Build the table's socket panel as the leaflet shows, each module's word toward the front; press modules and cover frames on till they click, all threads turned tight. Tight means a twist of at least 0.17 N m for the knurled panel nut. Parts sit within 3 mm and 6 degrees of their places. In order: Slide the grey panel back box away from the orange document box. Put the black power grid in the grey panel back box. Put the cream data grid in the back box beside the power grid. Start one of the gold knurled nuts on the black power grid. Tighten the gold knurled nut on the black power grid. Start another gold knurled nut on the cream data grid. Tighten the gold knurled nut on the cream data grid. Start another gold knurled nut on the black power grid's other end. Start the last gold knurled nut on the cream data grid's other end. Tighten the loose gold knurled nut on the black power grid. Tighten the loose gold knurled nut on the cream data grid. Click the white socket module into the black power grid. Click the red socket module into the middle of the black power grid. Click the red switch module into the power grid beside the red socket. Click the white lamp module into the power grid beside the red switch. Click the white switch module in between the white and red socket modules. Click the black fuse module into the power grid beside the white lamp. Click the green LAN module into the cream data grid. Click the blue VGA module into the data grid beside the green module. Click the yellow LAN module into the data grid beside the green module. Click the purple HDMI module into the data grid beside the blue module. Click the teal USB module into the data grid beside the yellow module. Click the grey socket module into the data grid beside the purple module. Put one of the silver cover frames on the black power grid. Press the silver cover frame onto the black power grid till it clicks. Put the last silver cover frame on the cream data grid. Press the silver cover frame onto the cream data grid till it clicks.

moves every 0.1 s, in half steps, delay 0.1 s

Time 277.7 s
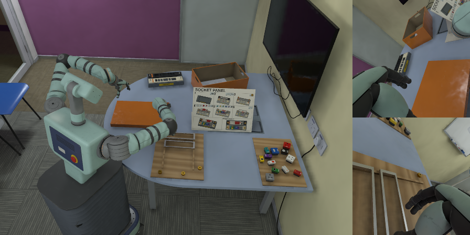C543 R495831571500600500563500422039t513513604i520565605m506565605e492768520 L420774599500600500442500418081t513510603i518411604m503411605e338725609

hold
R503498494
R510498483500506500500
R521498468500512500500
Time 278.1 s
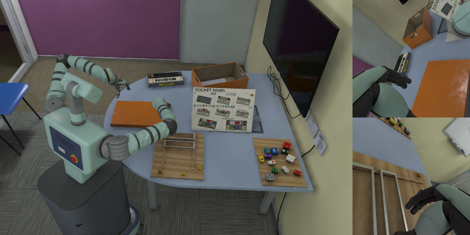C543 R496831570500600500562500421039t513513604i520565605m506565605e493768519 L421773599500600500442500418081t513510603i518411604m503411605e338725609

R537498452500520500500
R549498437500526500500
R556500425500530500500
R560502422500530500500
